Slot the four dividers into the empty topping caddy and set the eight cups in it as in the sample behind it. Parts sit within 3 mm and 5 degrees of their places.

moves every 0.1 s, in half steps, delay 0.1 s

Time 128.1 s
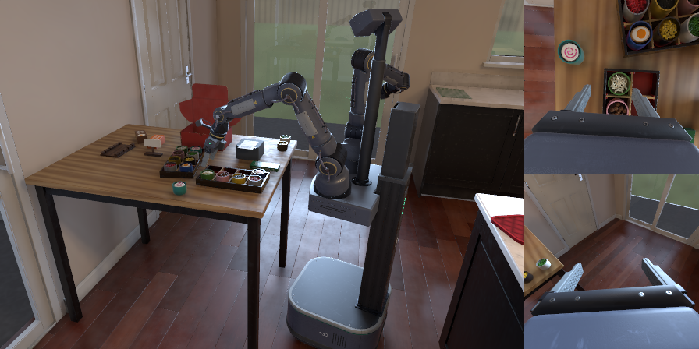C525 R644623763456550575586501550110e611563679 L440665622466594510527500596076e526576588

L420522442500490503500
L419524440500488503500
L424524444500486503500
L442526458501486502500
L461526471500488500500
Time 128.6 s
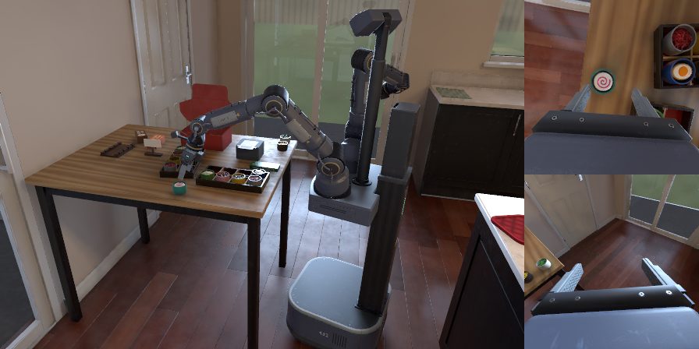C525 R644623763456550575586500550110e611563679 L418672607464593506516500599076e512587588

L482516486498492501500
hold
L503496500
hold
L503500500
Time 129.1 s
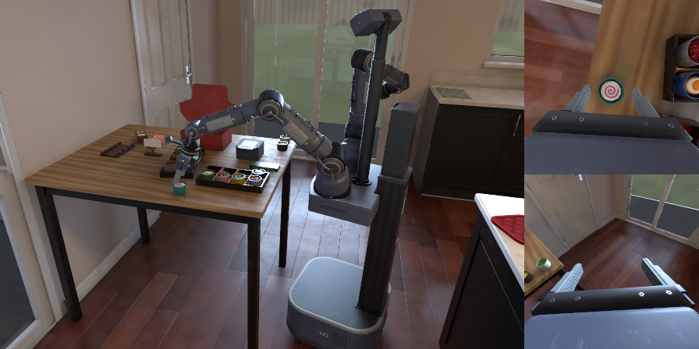C525 R644623763456550575586500550110e611563679 L415675604464593504511500599076e508591589

L503516500501500502500
L503530498
L503536498
L502530499500500500477
L503518500
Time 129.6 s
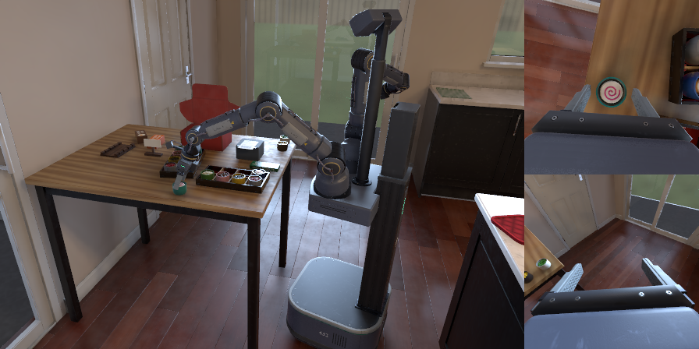C525 R644623763456550575586500550110e611563679 L415680604463593504511500599076e506593589

L503506500
L502500499
hold
hold
hold
L503498500500500500495
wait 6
L504478502500506500500
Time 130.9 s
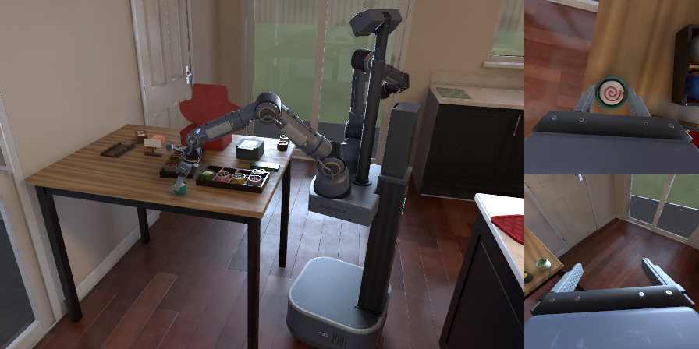C525 R644623763456550575586500550110e611563679 L415683604463593504511500599056e505594589

L505458506500512500500
L509446518501520502500
L516446535500528500500
L528452554500532500500
L535458568500534500500
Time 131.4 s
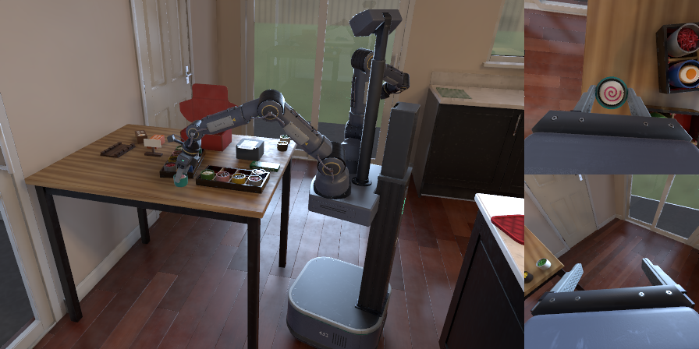C525 R644623763456550575586500550110e611563679 L416674608464593509526500597056e509590587

L546468576500532500500
L551474579500532500500
L554480577500530500500
L559486576502530499500
L563490575500530500500
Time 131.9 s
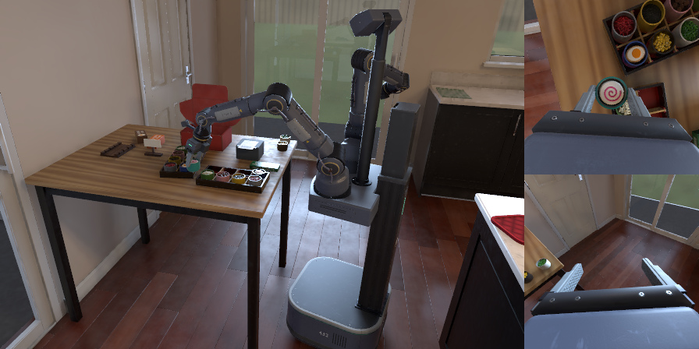C525 R644623763456550575586500550110e611563679 L426666626468593519551500586056e514584589

L563496568500530500500
L561504562500534500500
L550512548500532500500
L534516530500526500500
L518518514502518499500
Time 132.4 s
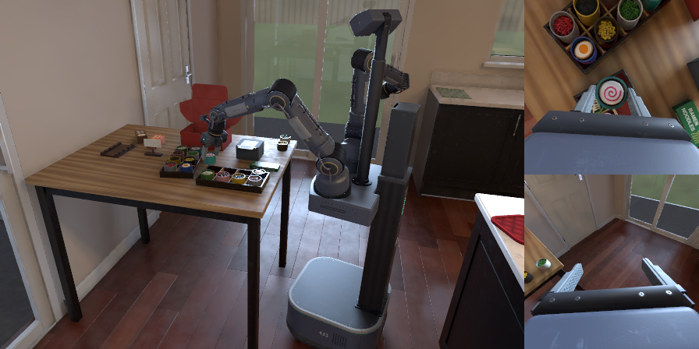C525 R644623763456550575586500550110e611563679 L443666646475593528576500566056e518582590

L508512504502510499500
hold
hold
L503514500
L503532500498500501500
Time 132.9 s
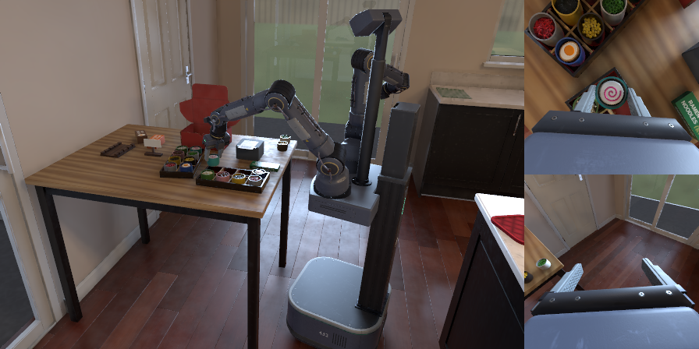C525 R644623763456550575586500550110e611563679 L445669648479593530581500559056e517583589

L502544499
L502544499
L502534499
L502522499500500500510
L502510499
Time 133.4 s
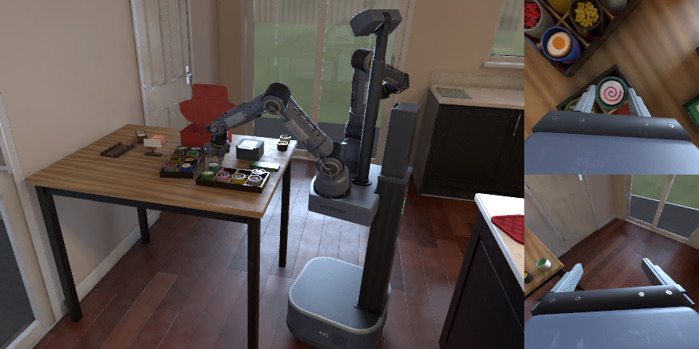C525 R644623763456550575586500550110e611563679 L445680648478593529581500559056e513586591

hold
hold
hold
hold
L503478500
L508458504500502500509
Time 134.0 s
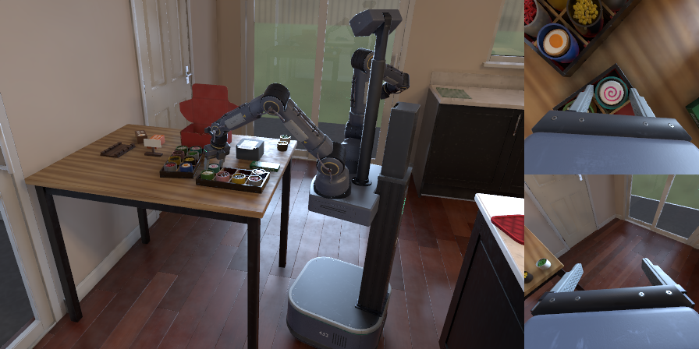C525 R644623763456550575586500550110e611563679 L445681648478593529581500559066e512586591

L527452523500506500500
L546456543500508500500e522480503
L564464560500508500500
L574472570499508498500
L579480574497506500500
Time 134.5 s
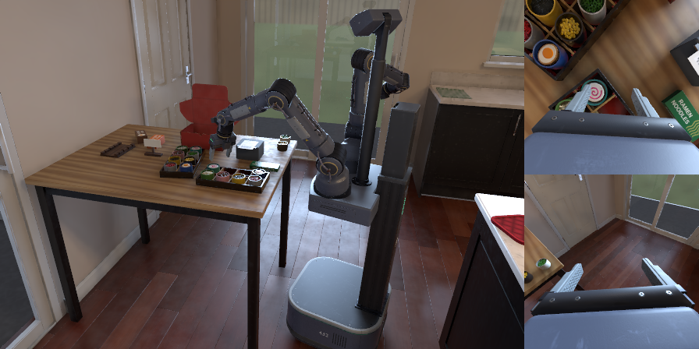C525 R644623763456550575586500550110e611563679 L454671656480593530584500555075e518581592

L580484575500504500500
L579488576500504500500
L579490576500506500500
L579492576499506498500
L581492577
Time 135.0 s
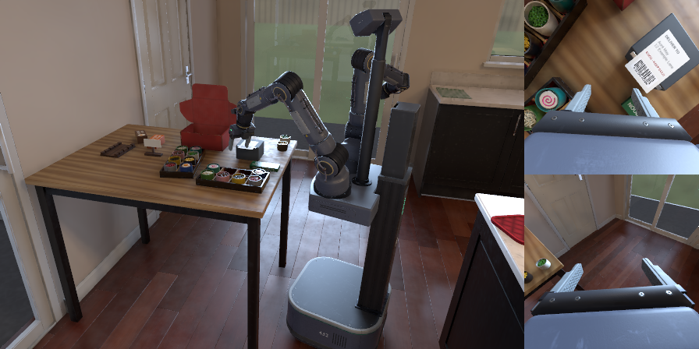C525 R644623764456550575586500550110e611563679 L472667675481594530586501551075e524577601

L579496574500504500500
L579496574500506500500
L577498575
L580500578502504499500
L577502575502506499500
